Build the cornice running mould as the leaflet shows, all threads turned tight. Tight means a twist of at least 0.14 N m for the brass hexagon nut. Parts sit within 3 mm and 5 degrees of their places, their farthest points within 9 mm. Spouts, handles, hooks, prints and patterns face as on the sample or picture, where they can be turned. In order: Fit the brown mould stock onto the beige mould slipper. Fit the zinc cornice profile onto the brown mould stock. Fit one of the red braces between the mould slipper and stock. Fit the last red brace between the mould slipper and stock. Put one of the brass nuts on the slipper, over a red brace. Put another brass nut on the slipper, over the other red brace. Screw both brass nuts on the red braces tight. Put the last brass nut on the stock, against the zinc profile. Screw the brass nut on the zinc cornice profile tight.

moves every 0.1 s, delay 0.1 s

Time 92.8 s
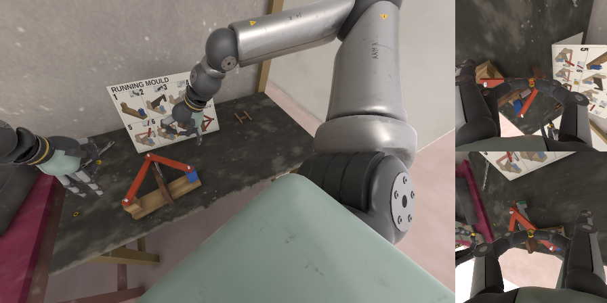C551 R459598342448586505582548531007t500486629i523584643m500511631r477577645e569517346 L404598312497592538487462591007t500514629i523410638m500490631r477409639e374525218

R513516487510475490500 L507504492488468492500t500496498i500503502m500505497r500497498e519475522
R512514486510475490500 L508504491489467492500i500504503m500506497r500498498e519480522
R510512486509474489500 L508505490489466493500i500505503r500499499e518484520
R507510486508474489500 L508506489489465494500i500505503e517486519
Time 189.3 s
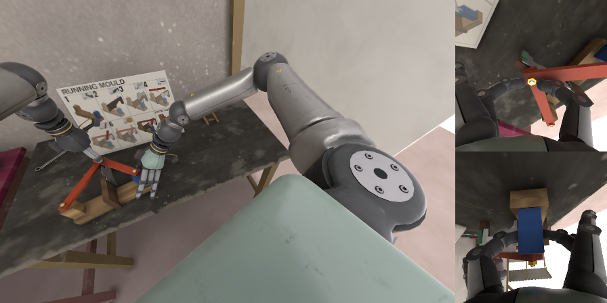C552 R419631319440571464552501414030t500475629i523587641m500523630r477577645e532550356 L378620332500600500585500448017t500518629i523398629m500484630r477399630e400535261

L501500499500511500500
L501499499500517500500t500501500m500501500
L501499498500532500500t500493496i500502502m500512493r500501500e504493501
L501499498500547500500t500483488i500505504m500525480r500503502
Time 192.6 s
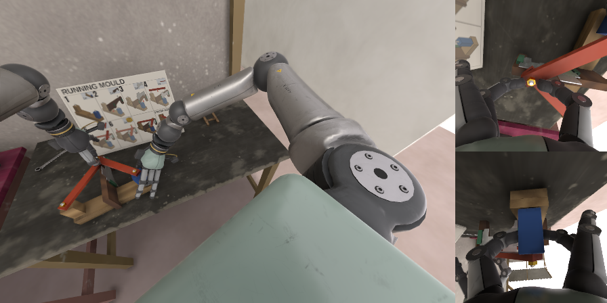C552 R419631319440571464552501414030t500475628i523587641m500523630r477577645e532550356 L378620332500600500570500429017t500518629i523402633m500484631r477402634e400534261

hold
L501499498i500499499r500498498
L501499498501500500500i500498498
hold
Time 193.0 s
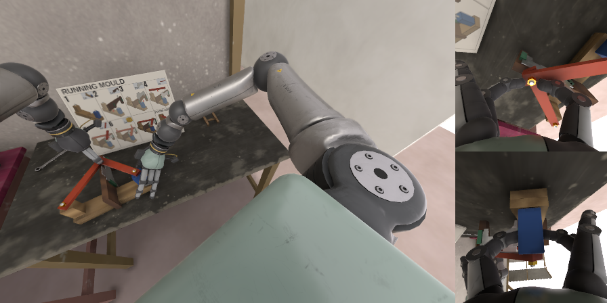C552 R419631319440571464552501414030t500475628i523587641m500523630r477577645e532550356 L378620332500600500582500443017t500518629i523399631m500484631r477404635e400536262

L501499497500500500500r500496497
L501499498t500498500m500502500r500493494
L501499499500503500500t500495500m500505500
L501499498500507500500
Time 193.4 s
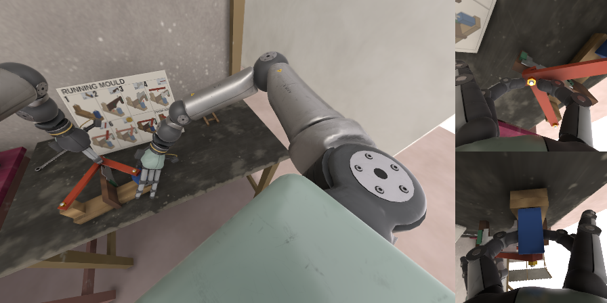C552 R419631319440571464552501414030t500475628i523587641m500523630r477577645e532550356 L378620332500600500582500443016t500518629i523400631m500484631r477401633e400535261

L501499498500511500500t500497498i500498498m500505497
L501499498500517500500t500489493i500501500m500517488r500500499
L501499498500531500500t500482487i500503503m500527478r500503502
L501499498500545500500t500481486i500506505m500529477r500506505e504490500
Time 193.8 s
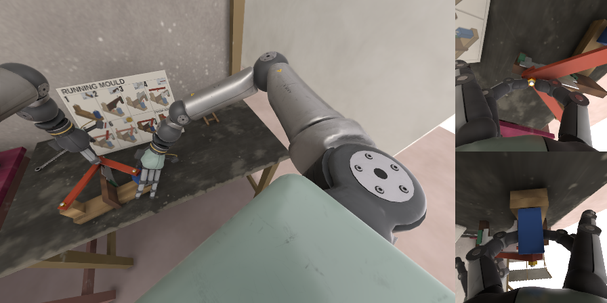C552 R419631319440571464552501414030t500475628i523587641m500523630r477577645e532550356 L378620332500600500561500421008t500514628i523402634m500489629r477403634e400534261

L501499499500552501500t500481487i500506504m500528478r500505504
L502499498500553501500t500483489i500506504m500526481r500504503
L502500498500553500500t500485490i500505504m500523484r500503502e503497501
L501500498500553500500t500489493i500507504m500518489r500503502e502501502
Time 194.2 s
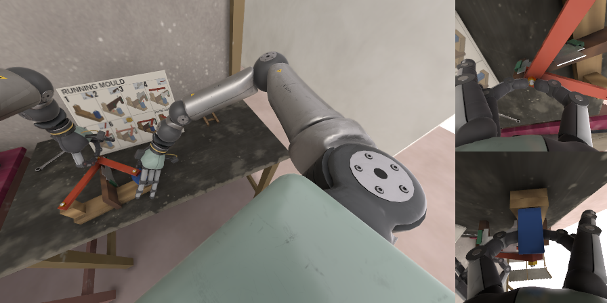C552 R419631319440571464552501414030t500475628i523587641m500523630r477577645e532550356 L379620332499600500497500400007t500513629i523409638m500489630r477408638e401530261

L501500498500553500500t500492495i500507504m500513492r500503502e502504503
L501500498500553500500t500494496i500505503m500510495e502504503
L501500498500553500500t500496497i500505503m500507496r500502501e502504503
L501500498500550500500t500497498i500505502m500505498
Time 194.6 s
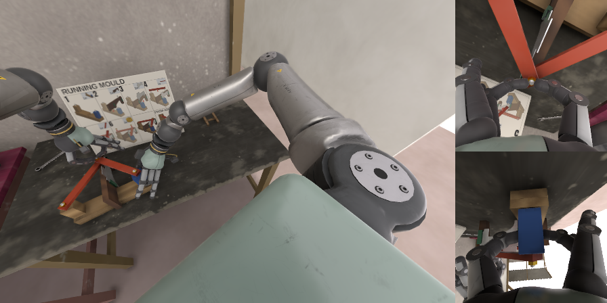C552 R419631319440571464552501414030t500475628i523587641m500523630r477577645e532550356 L379620332500600500421500439007t500514629i523415642m500489630r477412640e401529260

L501500498500531500500t500498498i500502501m500504498
L501500498500511501500t500497498m500505498r500501501
Lt500496498i500502501m500506497r500503501
L500500498500500500500t500495497i500502501m500508496r500502501
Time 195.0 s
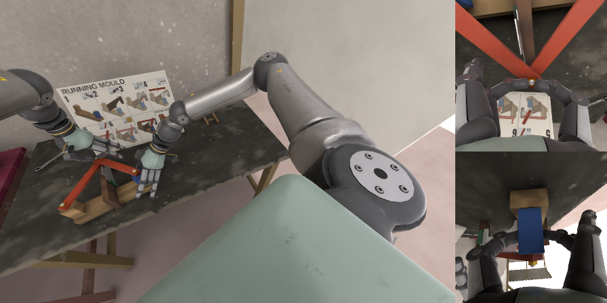C552 R419631319440571464552501414030t500475628i523587641m500523630r477577645e532550356 L379620332499600500407500463008t500514629i523418643m500489630r477413641e401528260

Lt500494497m500509496r500500499
Lt500493496i500502500m500510495r500503501
Lt500495498i500501500m500507497r500503501
L500500498500497500500t500498499m500503499r500501501
L501500499500493500500t500501500i500498500m500499500r500498500
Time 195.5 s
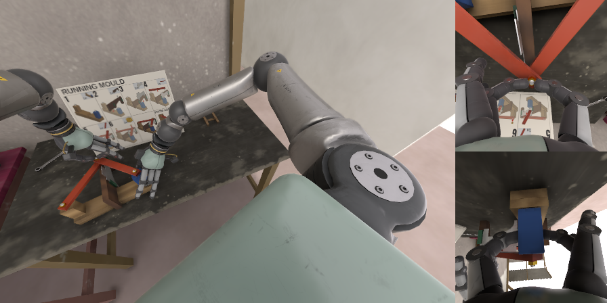C552 R419631319440571464552501414030t500475628i523587641m500523630r477577645e532550356 L379620332500600500407500463008t500514628i523421645m500489630r477417642e401528260

L501500499500489500500
L500500498500483500500t500502500
L500500498500468500500t500502500m500498500r500501500
L500500498501453500500t500504500m500496500
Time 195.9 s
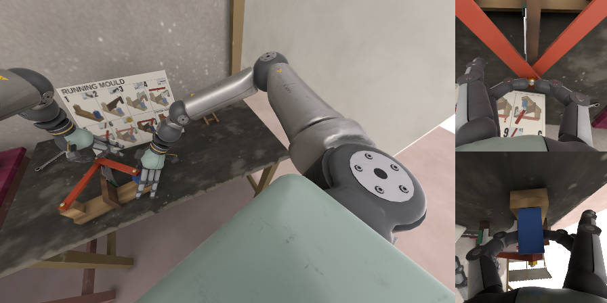C552 R419631319440571464552501414030t500475628i523587641m500523630r477577645e532550356 L379620332500600500418500443010t500515629i523419644m500488630r477414642e401530261

L500500498501446500500t500504500m500496500r500499499
L500500498500444499500r500499499e503510505
L500499498500444499500t500501500i500491494r500492495
L500498498500444500500i500489493r500488492e504503504
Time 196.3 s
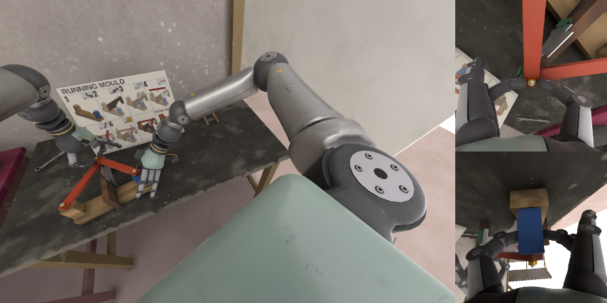C552 R419631319440571464552501414030t500475628i523587641m500523630r477577645e533550356 L379620332500600500483500401017t500519628i523419644m500484630r477415642e400534261

L501499498500444500500i500488492r500488491e503500502
L500499498500445500500i500487491r500490492e504500503
L501500498500444500500i500489491r500493494
L500499498500448500500i500491493
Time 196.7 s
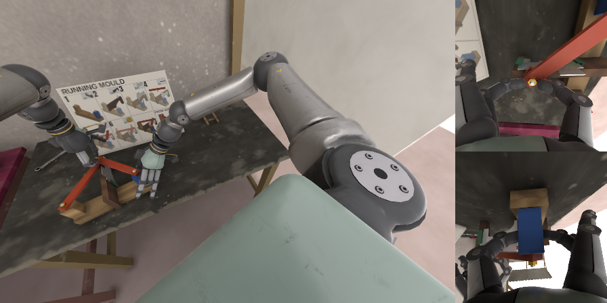C552 R419631319440571464552501414030t500475628i523587641m500523630r477577645e532550356 L378620332500600500553500415018t500519628i523407637m500484630r477403634e400533261

L501500497501467500500r500497497
L501499497501488500500
L501499497
L501499498500500500500
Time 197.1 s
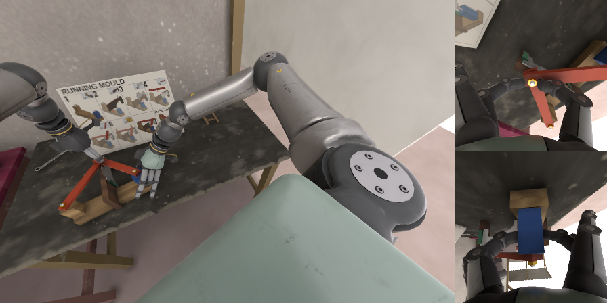C552 R419631319440571464552501414030t500475628i523587641m500523630r477577645e532550356 L378620332500600500587500451018t500519628i523398629m500484630r477398630e400536261

hold
hold
L501500496500503500500t500498500m500501500e503500503
L501501496500506500500t500495500m500505500e502498501
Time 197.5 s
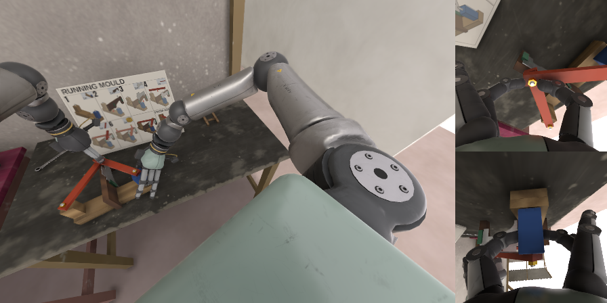C552 R419631319440571464552501414030t500475628i523587641m500523630r477577645e532550356 L378620332500600500587500451018t500519628i523398629m500484630r477398629e400536261

hold
L500500497500503500500
L500500498500511500500t500497500
L501500498500521500500t500497498i500501501m500508496r500500501
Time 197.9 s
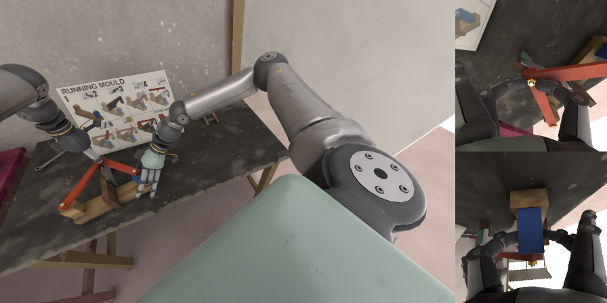C552 R419631319440571464552501414030t500475628i523587641m500523630r477577645e532550356 L378620332500600500583500444010t500515629i523398629m500487630r477398629e400534261

L501500498500529500500t500486490i500505504m500523483r500502502
L501500498500535500500t500478482i500506505m500533468r500505504
L501500498500537500500t500476480i500506505m500535464r500506505
L501500498500537500500t500475480i500506505m500537463r500506505
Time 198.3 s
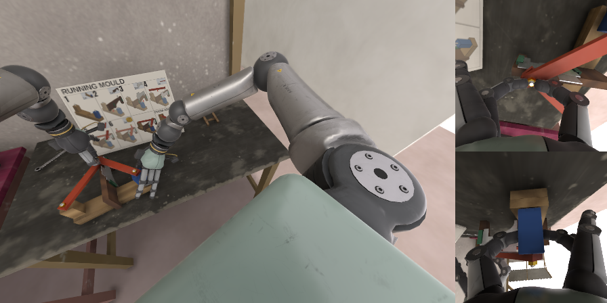C552 R419631319440571464552501415030t500475628i523587641m500523630r477577645e532550356 L378620332500600500556500417008t500514628i523401632m500488630r477400631e400533261

L501500498500537500500i500506505r500506505e505491501
L501500498500535500500i500507505r500506505
L501500498500522500500t500475479i500506504m500537462r500507505e503501503
Li500503502r500507504
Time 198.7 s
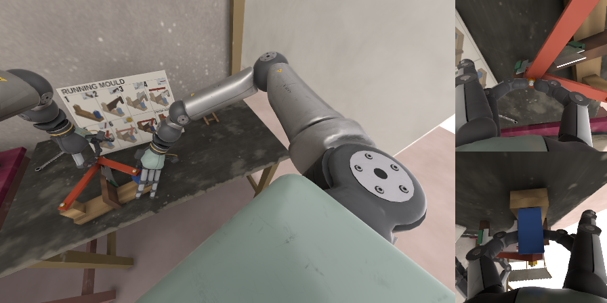C552 R419631319440571464552501414030t500475628i523587641m500523630r477577645e532550356 L378620332500600500501500400007t500513628i523409639m500488631r477407637e401529261

L501501498i500504502m500537461r500506504
Li500504502r500506504
L501501498500502500500r500507504
L501501498500510500500i500504502r500503502
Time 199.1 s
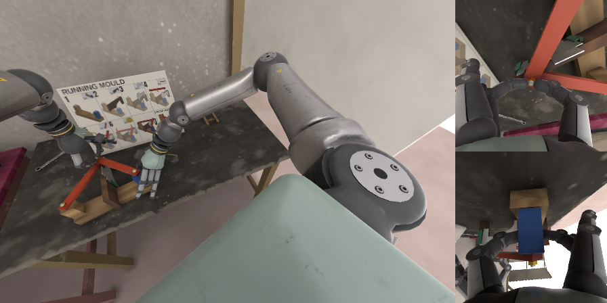C552 R419631319440571464552501414030t500475628i523587641m500523630r477577645e532550356 L378621332500600500498500400007t500513628i523414641m500488631r477413641e401529260

L501501498500517500500i500505502e502505503
L501501498500521500500r500501500
L501501498500520500500i500504502r500500499
L501501498500513500500i500503502
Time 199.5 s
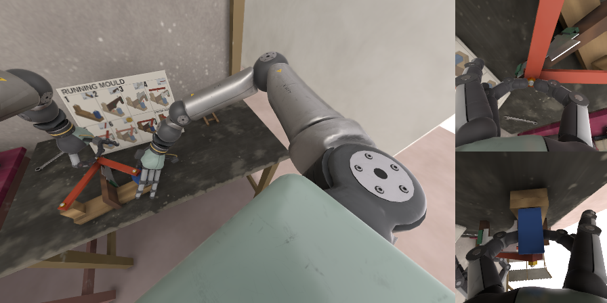C552 R419631319440571464552501414030t500475628i523587641m500523630r477577645e532550356 L378620332500600500474500404007t500513628i523419644m500488631r477418644e401529260

Lr500502501
Li500502501r500505502
hold
L501501498500502500500
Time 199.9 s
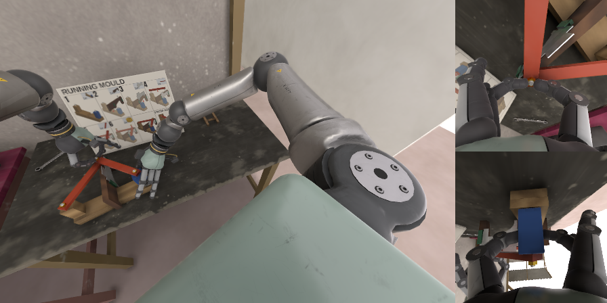C552 R419631319440571464552501414030t500475628i523587641m500523630r477577645e532550356 L378620332500600500467500406007t500513628i523422645m500488631r477419644e401528260

L501501498500511501500e501506503
L501501498500519501500
L501501498500515500500e501507503
hold
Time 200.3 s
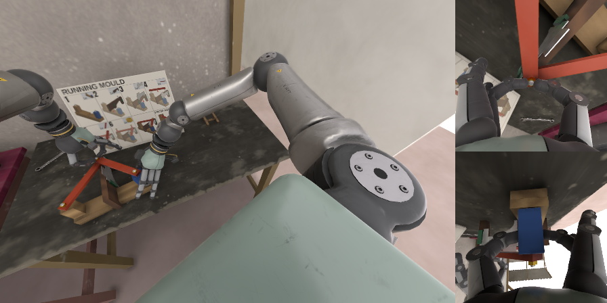C552 R419632319440571464552501414030t500475628i523587641m500523630r477577645e532550356 L378621332499600500451500413007t500513629i523422645m500488631r477423645e401529260

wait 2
Rt500504499i500501499m500493498 L501500498t500486490m500524483
R501498500t500500499i500501500m500499500 Lt500499500m500501500
Rt500499500m500501500 L501499498t500501500m500500501
R501498500i500501499 Lt500501500m500499500
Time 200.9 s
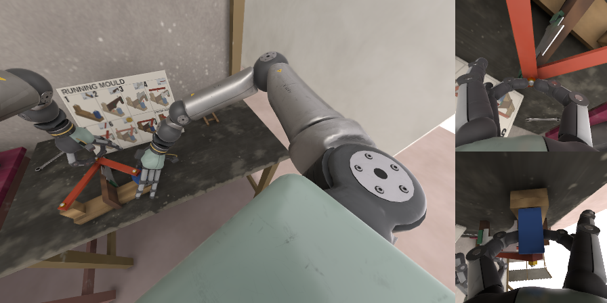C552 R419631319440571464552501414032t500474629i523586642m500524631r477577645e533550356 L379620332500600500449500414008t500513629i523422645m500488631r477423645e401529260

R502497500t500499500m500500499 L501497498t500501500m500499500
R504495501t500498500i500499501m500500499 L501494498t500502500
R506492502t500494500m500504499r500502499 L501489498t500506500i500498499m500495499r500498499
R509489504t500493500i500508494m500507500r500513493 L501485498t500508500i500487493m500492499r500488494
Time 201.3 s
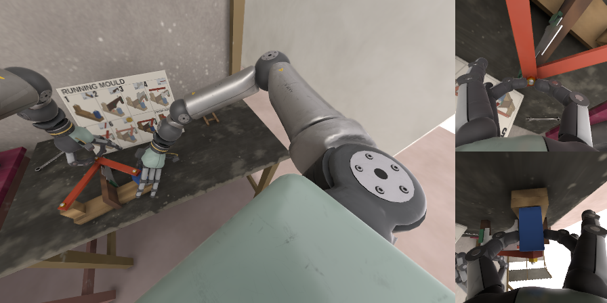C552 R420630320440571464552501414035t500473629i523587641m500526630r477577645e534549356 L379619332500600500449500414010t500514629i523422645m500487631r477423645e401529260

R512485506r500517490 L501479498t500510500i500484491m500490499r500483491
R515483506t500497500i500512490m500503500r500517490 L501476498t500511500i500484491m500489500r500486492
R516481507i500512491m500501500r500513491 L502474497502500501500t500512500i500488491m500489500r500487491
R516480506r500510493 L502473496504500502500t500510501i500491493m500491500r500490492
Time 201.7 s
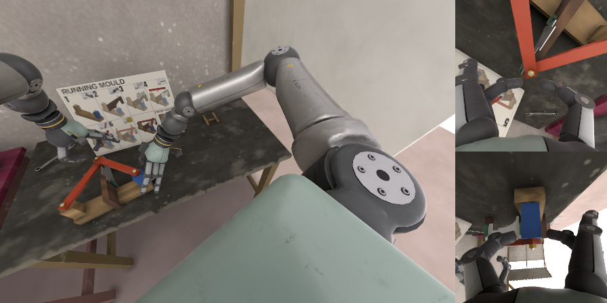C552 R425625322440571464552501414047t500467628i523590639m500532630r477592637e540546356 L379611332500600500449500414028t500523629i523408638m500478630r477408638e402525260

R518479505i500506495r500506495 L503470493506500503500i500496497
R519478504i500504497 L504467491508500504500t500504500i500497498r500495496
R520478504i500504496r500502498 L505467490509500505500i500496496
R519478503i500504496 L505471490509500505500t500501500e488480471
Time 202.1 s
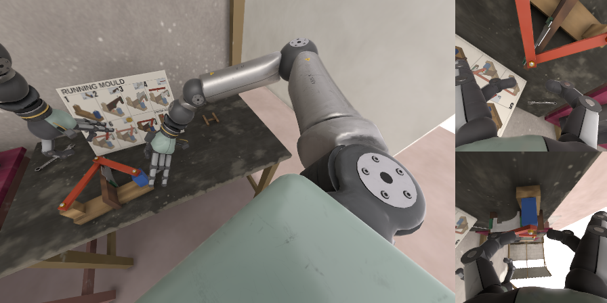C552 R432616325440571464552501414047t500467628i523598633m500532630r477601631e549542356 L380599330495600509449505414046t500532629i523401632m500469631r477399630e397515250

R517480503i500503497 L504478491508500504500i500496496
R514483502e514490497 L503484494506500503500i500497498
R508490501 L501492497504500502500
L500497499i500496496
